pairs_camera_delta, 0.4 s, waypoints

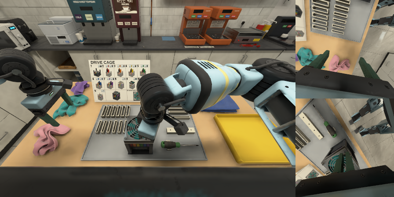R 14 133 382, 0 69 72, -36 67 -65, 8. L -347 58 420, -1 70 72, -1 72 -70, 93. Base. Head 0 46. Camera 586, 0 -69 -72

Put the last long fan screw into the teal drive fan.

R: position x=+0 y=+2 z=+2 grip=-8 | L: position x=+0 y=+0 z=+0 | base forward=+0 left=+0 turn_left=+0.0 | head pan=+0.1 tilt=+0.0
